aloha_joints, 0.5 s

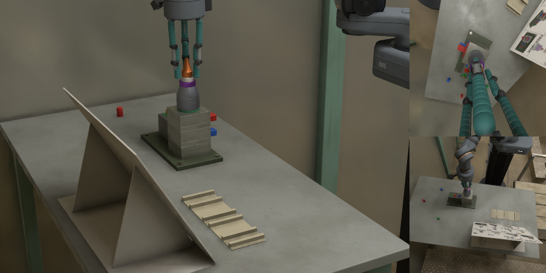R joints 45 -21 38 80 -20 74 157, 560 -282 231, 0 1 -100, 37 93 0, 37. Torso joints 869. Camera 1237 1213 719, -40 -83 -38, -90 44 -2
[0.784, -0.366, 0.655, 1.395, -0.356, 1.292, 2.746, 0.29, 0.869]

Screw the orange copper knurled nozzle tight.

[0.877, -0.497, 0.678, 1.350, -0.375, 1.320, 1.830, 0.29, 0.869]
